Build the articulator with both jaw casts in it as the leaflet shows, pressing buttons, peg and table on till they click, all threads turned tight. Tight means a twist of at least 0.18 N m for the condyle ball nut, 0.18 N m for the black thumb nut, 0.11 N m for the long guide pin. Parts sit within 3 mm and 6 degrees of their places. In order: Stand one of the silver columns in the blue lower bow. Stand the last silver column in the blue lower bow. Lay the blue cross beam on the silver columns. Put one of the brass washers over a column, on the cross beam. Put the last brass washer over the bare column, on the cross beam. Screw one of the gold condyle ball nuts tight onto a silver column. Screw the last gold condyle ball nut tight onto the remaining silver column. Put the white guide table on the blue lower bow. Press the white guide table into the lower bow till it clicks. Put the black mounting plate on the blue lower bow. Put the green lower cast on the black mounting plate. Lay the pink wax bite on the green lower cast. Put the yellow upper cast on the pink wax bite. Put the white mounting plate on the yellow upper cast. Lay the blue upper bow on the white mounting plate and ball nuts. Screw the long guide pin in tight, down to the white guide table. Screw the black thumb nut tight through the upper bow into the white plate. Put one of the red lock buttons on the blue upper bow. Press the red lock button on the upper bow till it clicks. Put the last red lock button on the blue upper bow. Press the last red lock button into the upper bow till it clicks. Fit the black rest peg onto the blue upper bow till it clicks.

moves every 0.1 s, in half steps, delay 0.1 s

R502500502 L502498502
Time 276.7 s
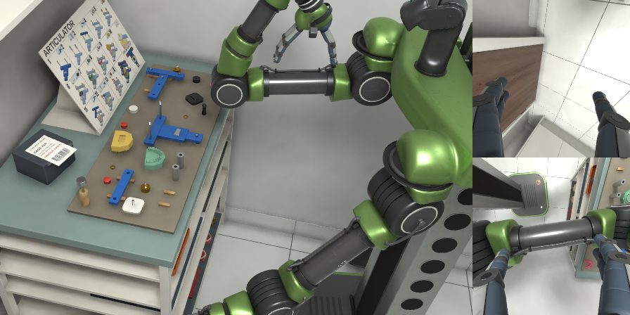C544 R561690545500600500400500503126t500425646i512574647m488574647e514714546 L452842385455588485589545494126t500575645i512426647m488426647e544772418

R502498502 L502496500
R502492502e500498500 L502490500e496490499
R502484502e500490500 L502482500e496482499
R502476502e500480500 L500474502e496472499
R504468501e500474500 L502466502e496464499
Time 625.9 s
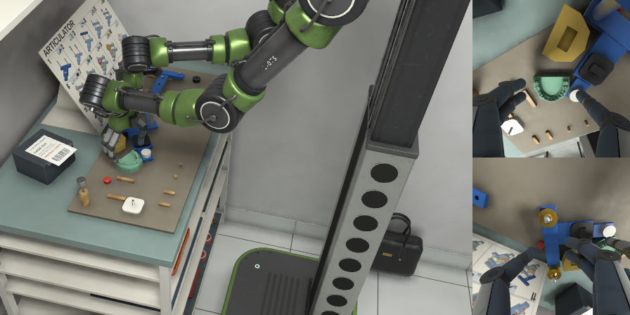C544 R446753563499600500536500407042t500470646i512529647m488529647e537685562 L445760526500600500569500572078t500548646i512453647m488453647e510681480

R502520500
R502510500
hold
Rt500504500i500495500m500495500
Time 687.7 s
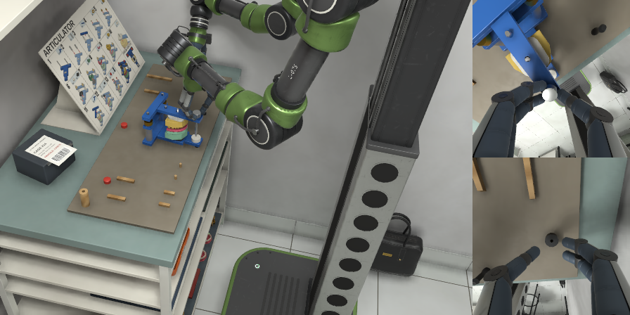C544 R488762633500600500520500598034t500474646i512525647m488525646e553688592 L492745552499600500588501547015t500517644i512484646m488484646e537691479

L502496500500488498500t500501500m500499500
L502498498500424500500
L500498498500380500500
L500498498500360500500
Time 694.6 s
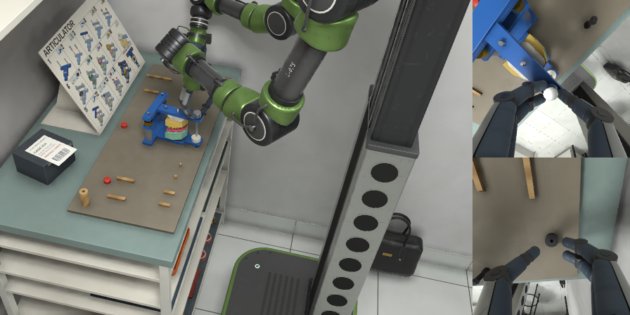C544 R488762633500600500520500598034t500474646i512525647m488525646e553688592 L492744552500600500593500536016t500519645i512485646m488485646e535690481

L502498498500424500500
L502498498500380500500
L500498500500362500500
L500498500502354500500
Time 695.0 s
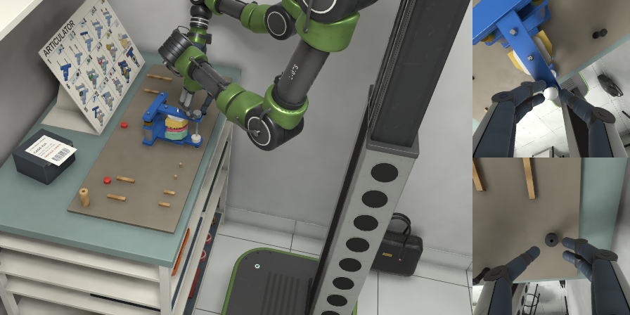C544 R488761633500600500520500598034t500474646i512525647m488525646e553688592 L492744552499600499574501567020t500520645i512483646m488483646e538691478

L500498500502352500500
L500498500502352502500
L500498500502360502500t500501500i500502500m500502500
L500496500505394503500t500498500
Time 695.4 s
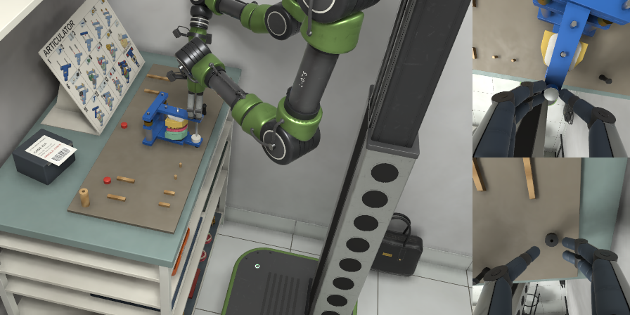C544 R488762633500600500520500598034t500474646i512525647m488525646e553688592 L492745552500600498502502600020t500521645i512483646m488483646e546693470

L500496500504442501500t500494499i500504499m500504499
L502498500504514501500t500490497i500507498m500507498
L504500499500576500500t500494498i500504498m500505498
L504500497500618500500t500494498i500505499m500507498
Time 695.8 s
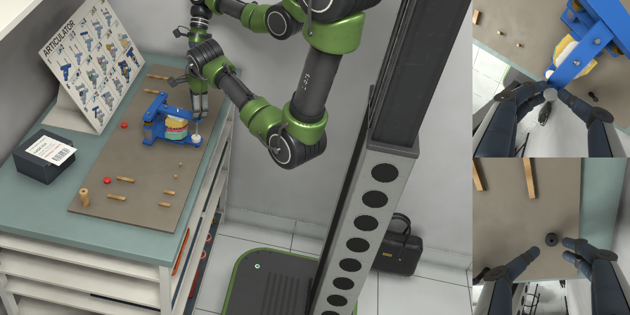C544 R488761633500600500520500598034t500474646i512525647m488525646e553688592 L492744552500600500476500597015t500518645i512486646m488484646e549694467

L504498499502638500500
L504498499502646500500i500504499m500506498
L506498499502650500500
L505498497502650498500
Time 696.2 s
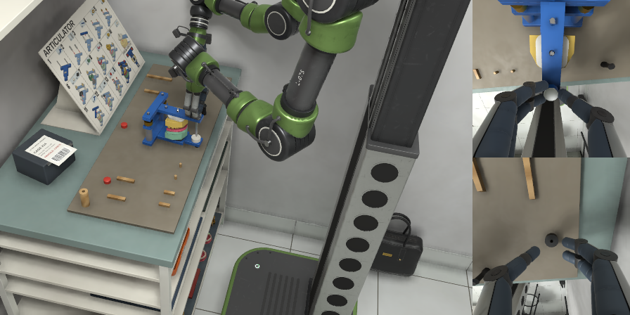C544 R488762633500600500520500598034t500474646i512525647m488525646e553688592 L492744552499600499547501588015t500518645i512487646m488485646e544693472

L505498497502642498500t500496499i500503499m500504499
L505496495501608496500t500499500i500501500m500501500
L505496497501560496500t500501500i500499500m500499500
L504498497500486498500t500502500i500498500m500498500
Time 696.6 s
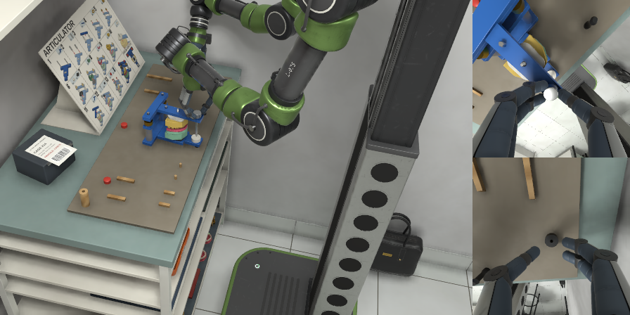C544 R488762633500600500520500598034t500474646i512525647m488525646e553688592 L492744552499600500593500536016t500519645i512486646m488485647e536690481

L502498498500424500500t500502500
L500498498500380500500
L500498498500360500500t500499500
L500498500502354500500
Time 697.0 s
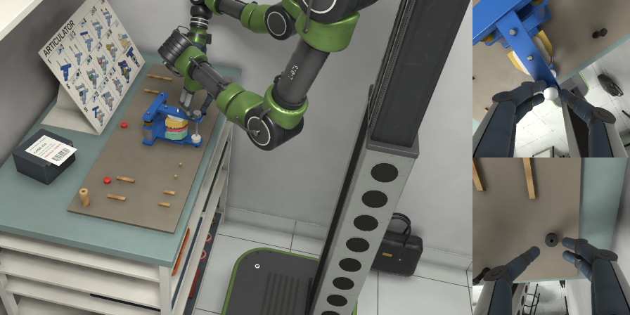C544 R488762633500600500520500598034t500474646i512525647m488525646e553688592 L492744552500600499574501567020t500520645i512484646m488483647e538691478

L500498500502352502500
L500498500502352502500
L498496500502358502500t500501500i500501500m500503500
L498496500505392503500t500497499i500502499m500503499
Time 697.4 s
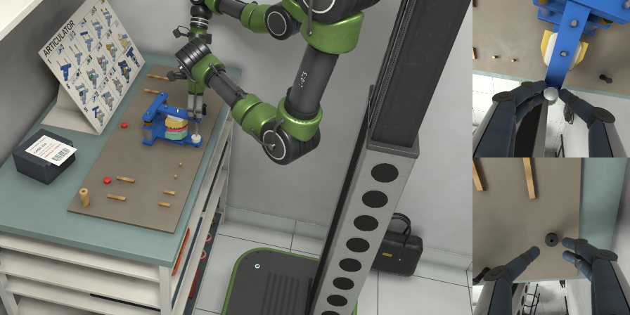C544 R488762633500600500520500598034t500474646i512525647m488525646e553688592 L492745552500600498503502600019t500520645i512484646m488483647e546693470

L500496502505434503500t500493498i500505498m500506498
Lt500490496i500508497m500507497
L502498500502488502500t500494498i500504499m500505498
hold
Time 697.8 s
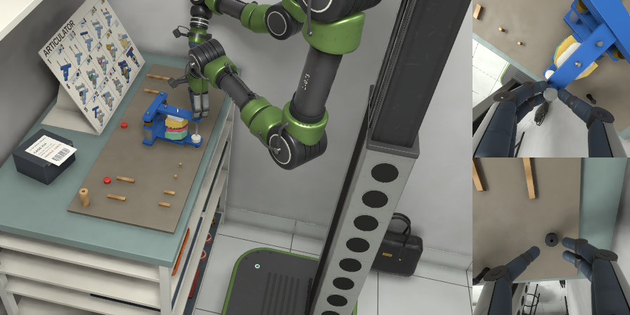C544 R488762633500600500520500598034t500474646i512525647m488525646e553688592 L492744552500600500465500594015t500518644i512486645m488485646e550694466

hold
Lt500495499
L502498498500500500500i500504499
L502498498500508500500
L502498498500544500500
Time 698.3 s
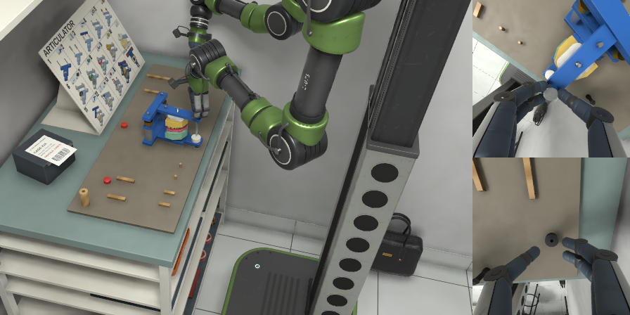C544 R488761633500600500520500598034t500474646i512525647m488525646e553688592 L492744552500600500465500594015t500518645i512486646m488484646e550694466

L504498497500588500500
L504498497500622500500
L504498499502640500500
L504498499502646498500
